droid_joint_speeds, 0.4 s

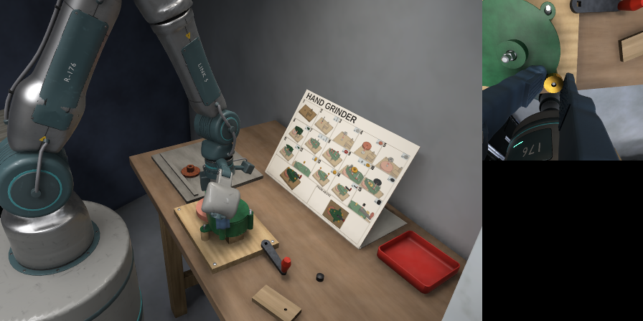R joints 25 24 136 -20 22 -145, 345 -180 111, -8 -11 -99, -65 -75 14, 24. Torso joints 257. Base. Camera -213 -674 759, 66 52 -54, 62 -78 1

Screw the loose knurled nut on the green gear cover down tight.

[0.09, 0.04, -0.08, 0.56, 0.19, 1.58, 0.89, 0.000, 0.000, 0.000, 0.000]
